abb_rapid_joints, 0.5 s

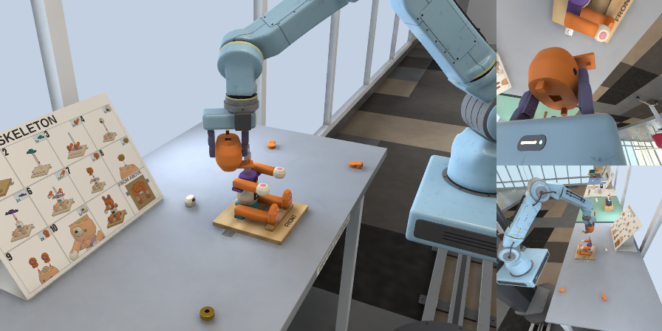R joints -34 39 5 86 -21 65 -101, 517 344 208, 0 1 -100, -84 -54 0, 55. Torso joints 546. Camera 103 1110 599, 41 -80 -44, -89 -46 0
MoveAbsJ [-33.9,38.5,4.8,86.0,-20.9,64.9,-100.5], vmax, fine, tool0;
g_MoveTo 54.7;
Set_torso [546.0];

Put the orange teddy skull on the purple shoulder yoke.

MoveAbsJ [-32.9,30.4,-2.7,93.5,-16.2,66.1,-79.6], vmax, fine, tool0;
g_MoveTo 44.6;
